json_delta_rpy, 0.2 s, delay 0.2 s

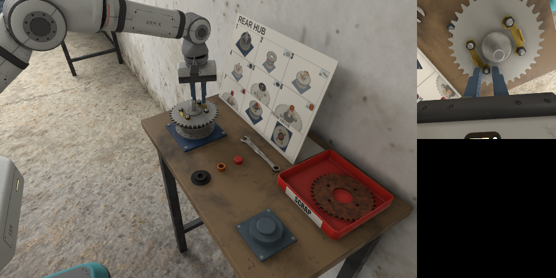R 734 162 97, 0 1 -100, -96 29 1, 18. Base. Camera 498 -594 605, 25 72 -65, 93 -36 -4

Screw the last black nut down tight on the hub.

{"arm": {"position": {"x": -1.1, "y": -0.4, "z": 0.4}, "rotation": {"roll": 0.0, "pitch": 0.0, "yaw": 25.9}, "grip": 0.25}}
